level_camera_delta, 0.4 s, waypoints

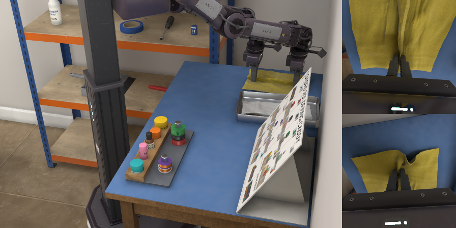R 459 961 1705, 0 100 0, -33 0 -94, 6. L 299 961 1761, 0 100 0, -33 0 -94, 6. Base. Camera 1755, -2 54 84, 100 4 0

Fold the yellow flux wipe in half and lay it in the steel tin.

R499502500500499500499 L499502500500499500497 B500500500
